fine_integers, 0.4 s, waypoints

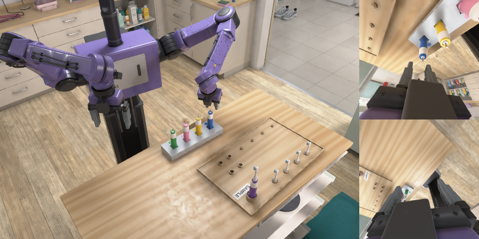R 474 -159 366, 0 0 -100, -57 -82 0, 94. L 353 308 171, -27 32 -91, -76 -65 0, 33. Base. Camera 1244 -270 1004, -69 32 -65, 46 89 -5
47436,-15924,36648,29971,-9327,-46,9400,35345,30763,17114,-26428,12091,5739,3303,0,0,0

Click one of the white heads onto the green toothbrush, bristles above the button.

47484,-15891,36625,29969,-9326,-47,9400,48619,32738,15768,-30117,7452,1869,3289,0,-13,2
